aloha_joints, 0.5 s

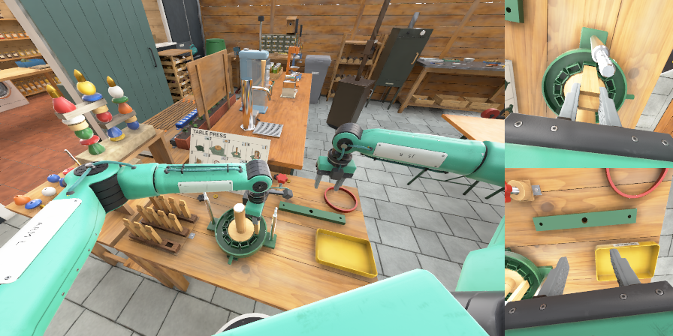R joints 101 74 -107 118 -90 83 -112, 482 -390 222, 0 0 -100, -41 -91 0, 60. L joints 83 4 -95 99 81 -85 -24, 452 -115 161, 0 -1 -100, -86 50 -1, 26. Torso joints 677. Base. Camera 137 -22 694, 72 -17 -67, -23 -97 0
[1.444, 0.068, -1.666, 1.734, 1.420, -1.482, -0.419, 0.23, 1.768, 1.287, -1.866, 2.062, -1.576, 1.452, -1.956, 0.55, 0.677, 0.000, 0.000, 0.000]

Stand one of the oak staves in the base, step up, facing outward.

[1.428, 0.062, -1.686, 1.725, 1.393, -1.472, -0.408, 0.13, 1.768, 1.287, -1.866, 2.061, -1.576, 1.451, -1.957, 0.55, 0.677, 0.000, 0.000, 0.000]
